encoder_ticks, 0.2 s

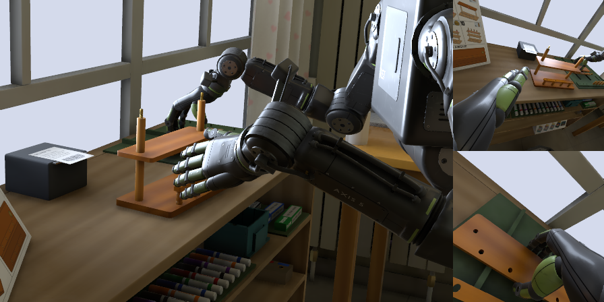R joints 8 42 13 95 31 -75 16, 468 -508 28, 0 0 -100, 92 -39 0, 61, tips 16 8 125, 21 84 125, 4 84 125, -13 84 121, -28 81 109. L joints -5 52 11 122 103 -72 21, 336 201 158, -34 -74 -57, -93 37 7, 30, tips 56 -104 74, 27 -144 97, 4 -154 102, -18 -145 98, -40 -123 85. Torso joints 384. Base. Camera 372 1247 469, 0 -97 -26, -100 -1 6
2135,2531,2198,3134,2402,1195,2228,61,16,8,125,21,84,125,4,84,125,-13,84,121,-28,81,109,1988,2635,2170,3430,3220,1234,2284,30,56,-104,74,27,-144,97,4,-154,102,-18,-145,98,-40,-123,85,384,0,0,2048

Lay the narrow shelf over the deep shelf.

2142,2538,2200,3141,2407,1181,2230,46,16,28,123,21,72,125,4,77,124,-13,80,121,-28,80,109,1988,2635,2170,3430,3220,1234,2284,30,56,-104,75,27,-144,97,4,-154,102,-18,-145,97,-40,-124,84,384,0,0,2048
